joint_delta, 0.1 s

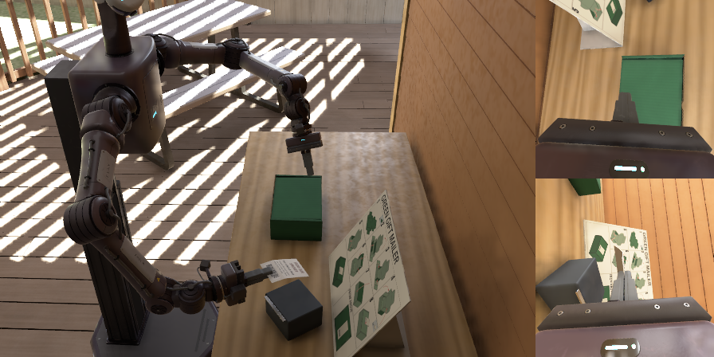R joints 19 73 -84 83 61 25 -10, 485 -377 951, 88 47 -1, 2 -1 100, 0. L joints 76 35 -85 82 -56 0 39, 595 53 988, 22 -47 -86, -97 1 -26, 0. Torso joints 821. Base. Camera 578 -1402 1950, -7 82 -56, 100 7 -2

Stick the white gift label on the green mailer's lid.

R504492496598467414402500 L494478500494506485509500 B500500500
